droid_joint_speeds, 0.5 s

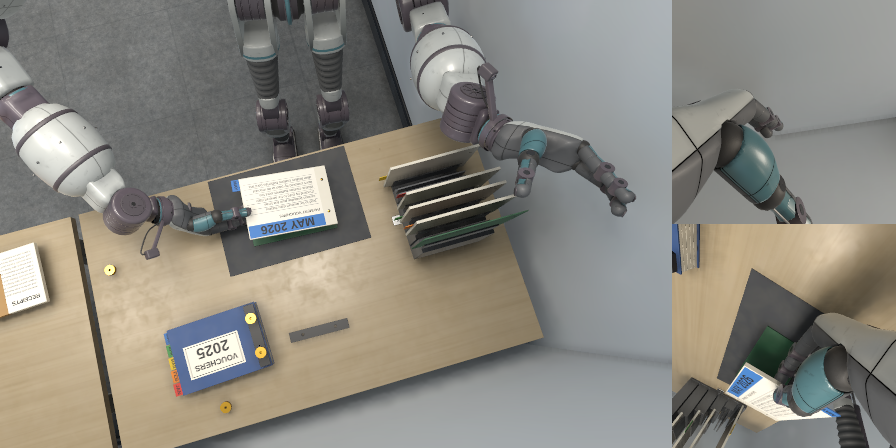R joints 20 59 -47 103 107 -52 93, 441 -162 84, -7 100 -1, 2 -1 -100, 0, tips 22 48 153, 29 69 154, 6 69 154. L joints 2 12 5 130 114 31 -3, 574 371 524, 81 -17 56, -22 -97 2, 119, tips 21 14 152, 30 -130 154, 6 -130 154. Torso joints 569. Base. Camera 703 12 1189, -19 3 -98, 13 99 1

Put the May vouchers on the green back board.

[-0.01, -0.02, 0.00, -0.04, 0.00, 0.00, -0.04, 1.00, 0.000, 0.000, 0.000, 0.000, 0.000, 0.000, 0.000, 0.000, 0.000, 0.00, 0.00, 0.00, 0.00, 0.00, 0.00, 0.00, 0.00, 0.000, 0.000, 0.000, 0.000, 0.000, 0.000, 0.000, 0.000, 0.000, 0.000, 0.000, 0.000, 0.000]
